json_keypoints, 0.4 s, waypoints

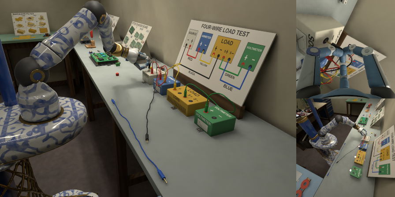R 661 307 117, 91 -17 -38, 38 -5 92, 6, tips 0 -15 128, 8 -5 135, -7 -5 135. Base. Camera 137 -855 474, 36 83 -43, 92 -40 0
{"arm": {"points": [552.1, 327.5, 162.7, 656.1, 308.0, 104.5, 666.0, 306.8, 128.5], "thumb": [0.0, -15.4, 128.4], "index": [7.5, -4.6, 135.0], "middle": [-7.5, -4.7, 135.1]}, "base": [0.0, 0.0, 0.000]}

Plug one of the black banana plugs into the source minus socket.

{"arm": {"points": [545.2, 329.3, 157.7, 644.8, 310.4, 90.7, 660.6, 308.4, 125.9], "thumb": [0.0, -8.9, 125.1], "index": [-18.5, -10.7, 112.5], "middle": [18.6, -10.8, 112.8]}, "base": [0.1, 0.0, 0.000]}
